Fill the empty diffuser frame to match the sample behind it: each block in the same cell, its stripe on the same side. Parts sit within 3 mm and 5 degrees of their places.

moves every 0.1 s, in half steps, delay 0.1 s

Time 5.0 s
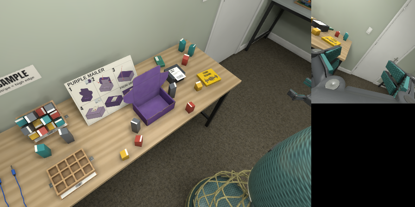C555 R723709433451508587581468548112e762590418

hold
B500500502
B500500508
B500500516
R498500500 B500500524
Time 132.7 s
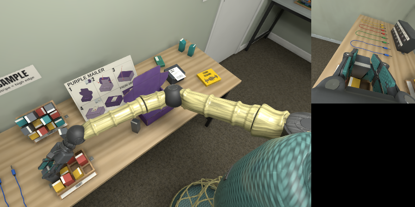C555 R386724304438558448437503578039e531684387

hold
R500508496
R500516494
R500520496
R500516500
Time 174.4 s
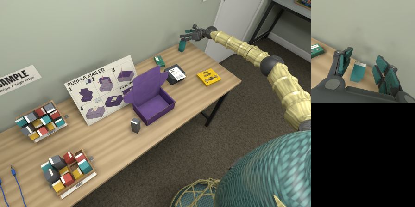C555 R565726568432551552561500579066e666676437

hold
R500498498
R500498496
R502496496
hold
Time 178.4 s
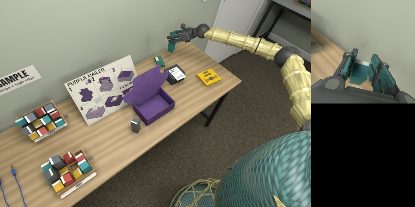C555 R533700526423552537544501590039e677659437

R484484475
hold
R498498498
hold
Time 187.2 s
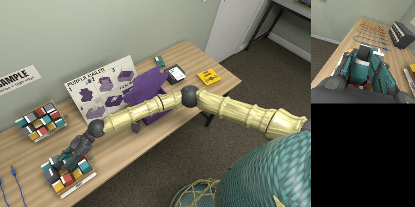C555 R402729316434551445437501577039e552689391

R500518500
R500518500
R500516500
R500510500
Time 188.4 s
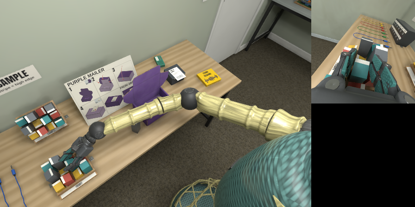C555 R402734316434552446437500578047e552692389

R502478500
R502460500
R511444507500504500500
R525438520500510500519e517452547
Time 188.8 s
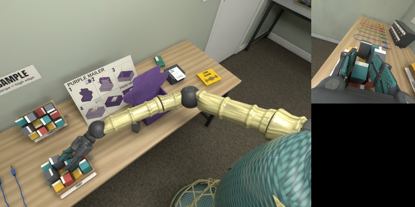C555 R402730316434552446437500578047e552689391

R547448537500518500500e540448568
R565464548500524498500e559462574
R578478555500528498500e573494569
R580486559500532498500e582530557
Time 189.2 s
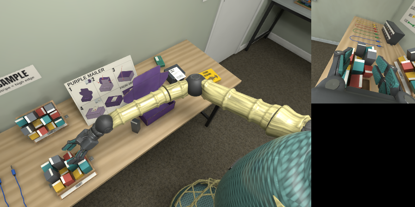C555 R411719323427553456448500585066e560679404

R582490563500534498500e587554544
R582488565500534498500e589560536
R582490565500534498500
R582490565500534498500
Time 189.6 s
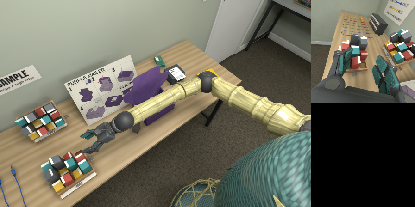C555 R429716336419553475470500595066e578688414

R582490565500534498500
R582490565500534498500e575538519
R582492563502532498500e571534515
R582492563502532498500e567528514
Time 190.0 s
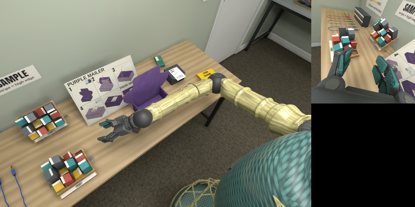C555 R447713351416554495495501600066e595696420

R582492563500534498500
R584496565500536498500
R582506563500534496500
R580516561500532496500e560522504
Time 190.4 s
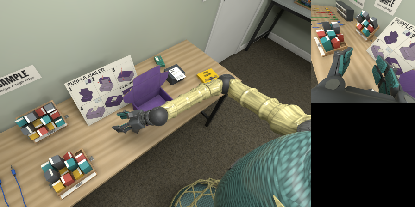C555 R466711364418554516519501598066e610701424

R568524552500528498500e554526498
R553530541502522498500e544524495
R534530526502516498500
R517526513
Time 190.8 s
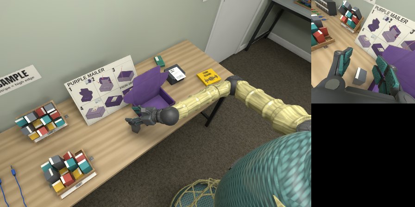C555 R480715375423555531538501593066e623705424

R506520506500504498500
R502512502
R500506500
R500502500
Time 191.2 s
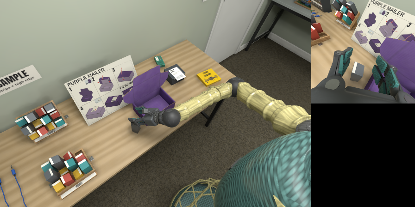C555 R483719377424556534542500591066e625707424

hold
hold
R490514503
R480530505500500498500
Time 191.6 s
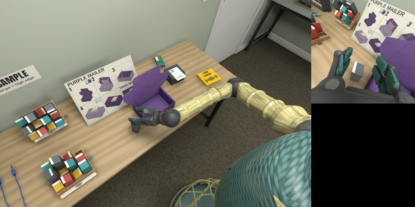C555 R483720377425556535542500591066e625707423

R482540505
R488540503
R496538498
R500534498
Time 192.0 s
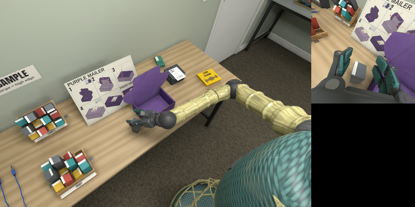C555 R479728378425557535542500591066e624709422

R500530500e509520489
R500524500e507516491
hold
R500504498
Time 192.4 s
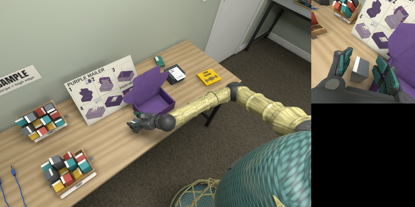C555 R479734378425556535542500591066e625713420

hold
R500500500500500500464
hold
hold
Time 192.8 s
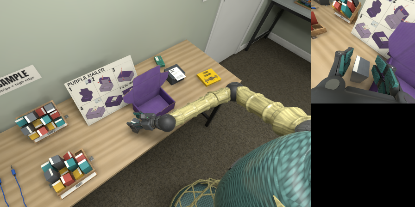C555 R479734378425556535542500591054e626713420

R500500498
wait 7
R500502498
hold
hold
R498482498
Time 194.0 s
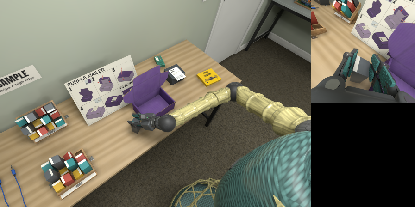C555 R479734378425556535542499591039e625713420

R494462494498498500500
R473448484500490500500
R450448471500480500500
R431452460500472500500e444464508
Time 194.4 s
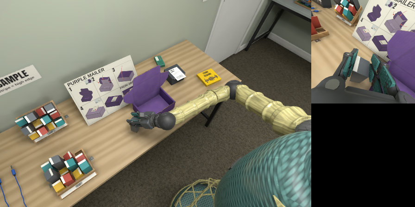C555 R477728377424556532539500592039e622709422

R421454453500466500500e438460506
R417454451500464500500e434454506
R417452451498462500500e432444506
R417454451498464500500e432442504
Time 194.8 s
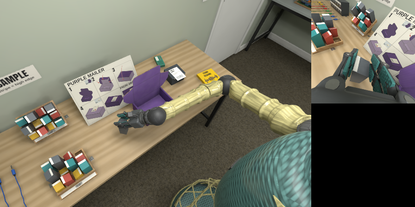C555 R461718367419557514517500599039e608701423

R417454451500464500500e430438501
R417454449500464502500e428436497
R419452449500464502500e427432493
R419456451500464500500e423428487
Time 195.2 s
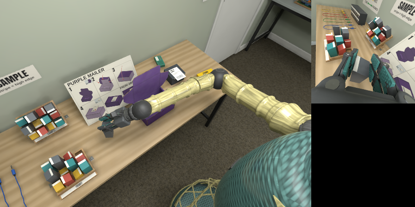C555 R443708356418557492490500600039e593688423

R417458451500462500500e423428481
R417470451500464500500e422436473
R417484451500464500500e421454461
R419498453500464502500e425482451
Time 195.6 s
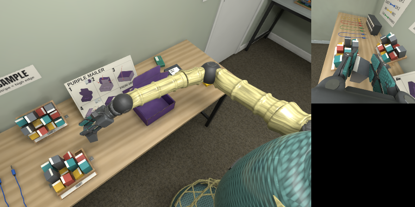C555 R425700345423557470464500593039e576673418

R421510455500466502500e426510439
R433522462500474500500
R448528471500480500500
R469528482500488502500
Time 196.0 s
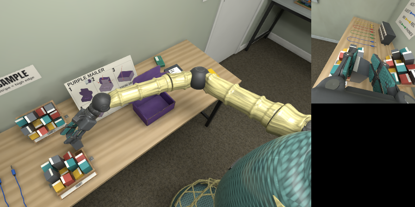C555 R408702336433557452442501582039e560673406

R485522491500494502500
R496514498
R500510500
hold
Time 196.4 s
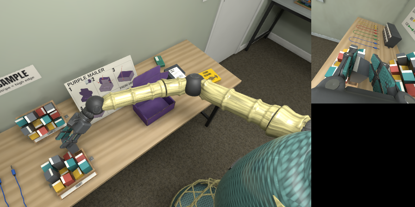C555 R404707333436556448437500578039e556678400

hold
R500498500
hold
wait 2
R502524498
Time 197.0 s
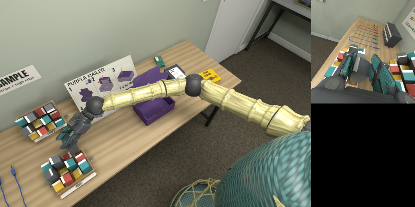C555 R404707333436556448437500578039e556678400

R502550498
R502564500500500500500
R500562500
R500548500
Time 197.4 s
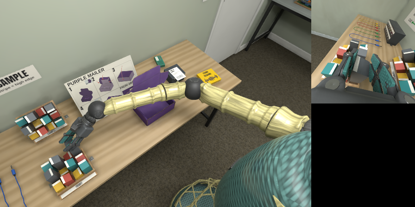C555 R404718333436556448437500578039e556683399

R502532498
R502516500
R500508500
hold
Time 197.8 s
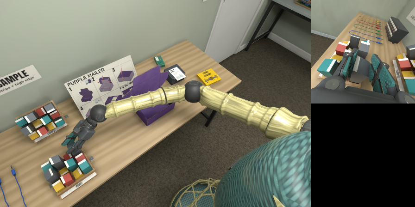C555 R404724333436556448437500578039e557687397

hold
hold
R500510500
R500518500
R500520500
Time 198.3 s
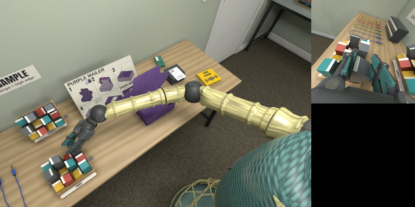C555 R404725333436556448437500578039e557688397

R500514500
R502516500
R500520498
R500520500
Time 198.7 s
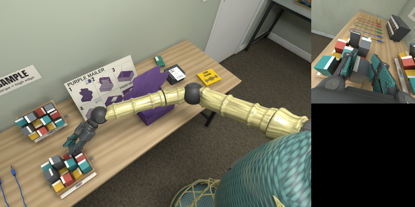C555 R404729333436556448437500578039e557690396

R500516500
R500508500
hold
hold
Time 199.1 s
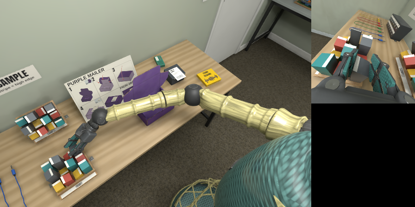C555 R404732333436556448437500578039e557691395

R500508500500502498510
R500508500500500500508
hold
R500500500500500500500
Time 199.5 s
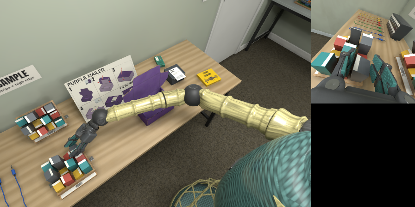C555 R404733333436556448437500578047e557692395

R500486500
R500464500
R502446500
R504436502
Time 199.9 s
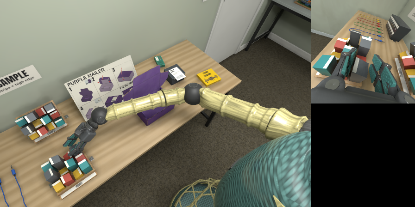C555 R404728333436556448437500578047e557690396

R515436511500500500540
R532436526500500500540e527472540
R545442537500500500540e539476548
R549446541500500500540e543476549
